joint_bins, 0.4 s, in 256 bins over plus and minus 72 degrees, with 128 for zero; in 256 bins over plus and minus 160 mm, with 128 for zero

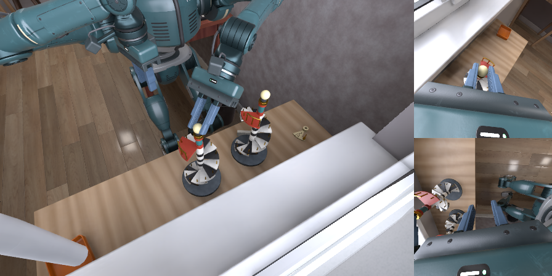R joints 121 52 -89 112 -63 105 142, 372 -212 302, 0 0 -100, -98 -21 0, 37. L joints 112 1 -102 62 -57 46 -11, 568 -169 292, 27 -65 -70, -92 -39 0, 22. Torso joints 301. Base. Camera 833 -306 677, -49 29 -82, 53 85 -1

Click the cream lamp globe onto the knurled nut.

128 128 128 128 128 128 128 85 128 128 128 129 128 127 128 85 128 128 128 128
